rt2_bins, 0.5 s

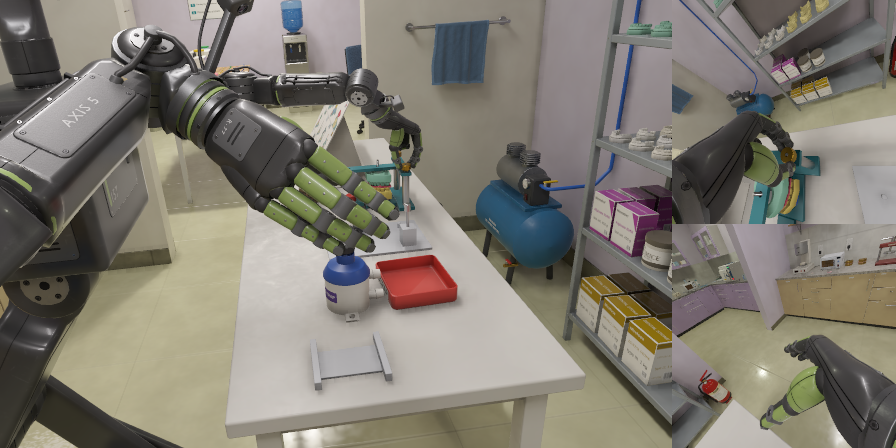R 418 -344 328, 73 18 -66, 24 -97 0, 96, tips 15 -12 123, 21 106 124, 4 106 125, -13 107 122, -28 104 102. L 650 367 122, 3 -1 -100, -91 -42 -2, 18, tips 13 -28 124, 25 -60 125, 8 -62 125, -9 -40 68, -21 -39 61. Base. Camera 355 -784 497, 9 91 -41, 99 -13 -6

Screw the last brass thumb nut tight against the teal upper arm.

0 128 128 128 128 128 128 0 128 128 128 128 128 128 128 128 128 128 128 128 128 128 128 128 128 128 128 128 128 197 123 143 132 135 121 131 131 118 131 128 128 128 128 128 128 128 128 128
